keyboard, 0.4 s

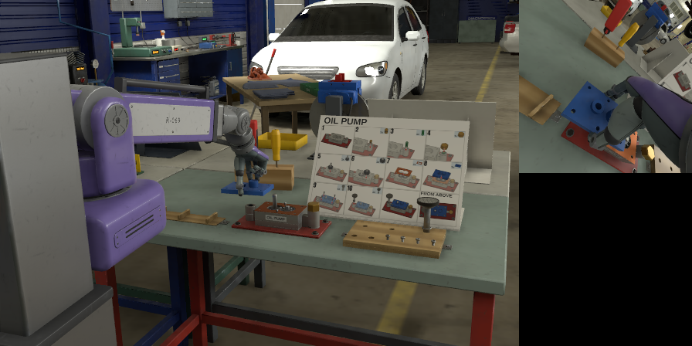R -46 456 1519, -1 100 -2, 38 3 93, 75, tips 15 4 123, 24 94 122, 6 93 123, -8 28 64, -17 31 56. Base. Camera 563, -1 27 96, 100 3 0

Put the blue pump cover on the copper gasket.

> d71 r2 s23 i1 e1 x15
